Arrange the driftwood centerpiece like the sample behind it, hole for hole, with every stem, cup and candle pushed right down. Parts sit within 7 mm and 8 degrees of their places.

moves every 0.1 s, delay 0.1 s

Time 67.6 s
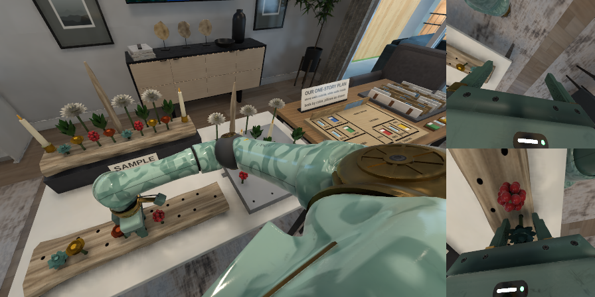C544 R439641306499600501543501410047e507579328 L376577208500600500428500431110e395539140 E457544

R500506499
R501508500
R501508501
R500506500
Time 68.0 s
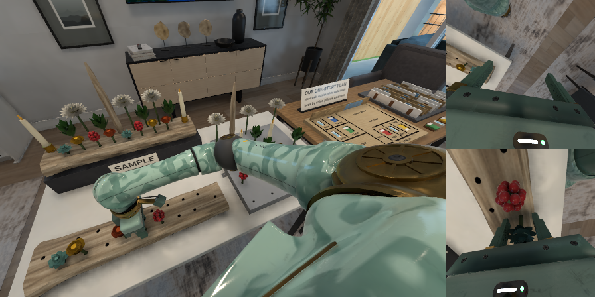C544 R439644305499600501543501410047e507580327 L376577208500600501428500431110e395539140 E457544

R500503500
hold
hold
R500501500500500500510
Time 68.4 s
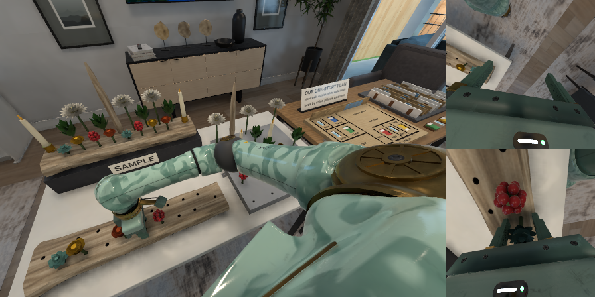C544 R439644305499600501543501410047e507581327 L376577208500600500428500431110e395539140 E457544

hold
hold
hold
R501500500
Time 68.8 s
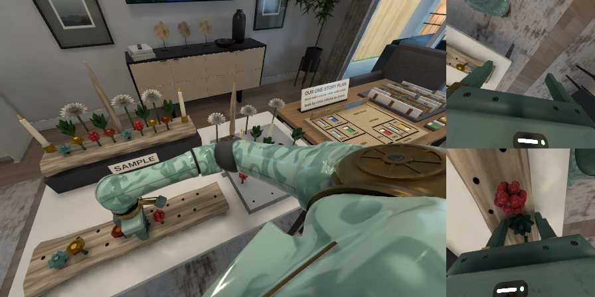C544 R439644306499600501543501410057e507580327 L376577208500600500428500431110e395539140 E457544

R503496501500500499500
R503495502
R502498501
hold
